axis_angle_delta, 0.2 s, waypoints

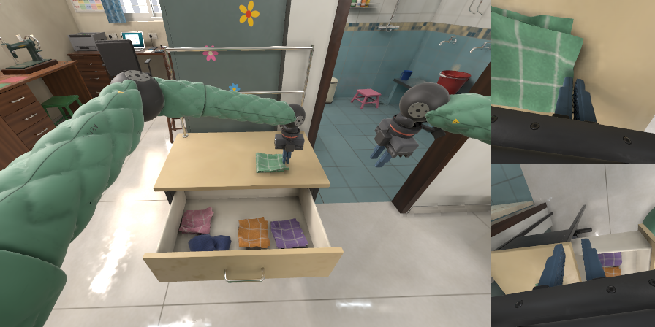R 644 -421 972, 20 1 -98, -98 -3 -20, 25. L 824 -177 827, 0 0 -100, -4 -100 0, 4. Base. Head 0 39. Camera 149 -7 1366, 77 0 -64, 0 -100 0

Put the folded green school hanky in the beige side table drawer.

right position: 0.0 0.0 0.0; rotation: -0.47 0.88 -0.03 0.6
left position: -0.1 -0.3 1.9; rotation: 0.99 0.10 0.05 0.2; gripper: 1.0
base: 0.0 0.0 0.0
